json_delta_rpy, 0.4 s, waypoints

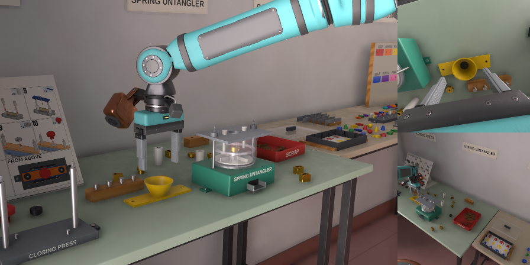R 593 335 89, 0 0 -100, 1 100 0, 86. Camera -207 982 396, 70 -68 -23, -69 -72 2

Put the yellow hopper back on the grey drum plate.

{"arm": {"position": {"x": 1.3, "y": 1.1, "z": -54.9}, "rotation": {"roll": 0.2, "pitch": -0.1, "yaw": -1.4}}}
